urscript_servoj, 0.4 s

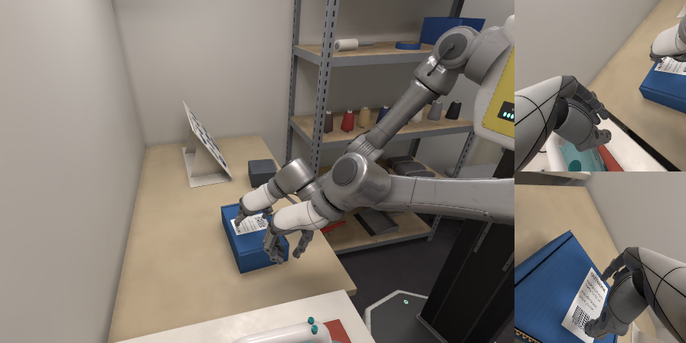R joints 16 23 -20 90 -12 -75 27, 636 -397 102, -7 -42 -91, 99 -16 0, 50, tips 11 6 134, 16 97 136, 7 47 80, -11 43 71. L joints 82 22 -97 87 46 -44 70, 678 -131 233, 0 0 -100, -81 59 0, 17, tips 16 -34 134, 25 -67 135, 7 -67 135, -11 -67 131. Torso joints 895. Base. Camera 942 231 700, -40 -76 -51, -89 46 0
servoj([0.2757, 0.4083, -0.3479, 1.5640, -0.2023, -1.3096, 0.4645]) # right
rq_move(132) # right
set_thumb([0.011, 0.006, 0.134]) # right
set_index([0.016, 0.097, 0.136]) # right
set_middle([0.007, 0.047, 0.080]) # right
set_ring([-0.011, 0.043, 0.071]) # right
servoj([1.4375, 0.3772, -1.7005, 1.5114, 0.8020, -0.7716, 1.2247]) # left
rq_move(214) # left
set_thumb([0.016, -0.034, 0.134]) # left
set_index([0.025, -0.067, 0.135]) # left
set_middle([0.007, -0.067, 0.135]) # left
set_ring([-0.011, -0.067, 0.131]) # left
set_torso([0.895])
set_base([0.000, 0.000, 0.0000])

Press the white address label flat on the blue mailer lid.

servoj([0.2550, 0.4452, -0.3168, 1.5599, -0.1676, -1.2718, 0.4414]) # right
set_index([0.016, 0.096, 0.135]) # right
set_ring([-0.011, 0.044, 0.071]) # right
servoj([1.4373, 0.3783, -1.7004, 1.5122, 0.8012, -0.7714, 1.2251]) # left
rq_move(215) # left
set_index([0.025, -0.068, 0.135]) # left
set_middle([0.007, -0.068, 0.135]) # left
set_ring([-0.012, -0.068, 0.131]) # left
set_base([0.000, 0.000, -0.0003])
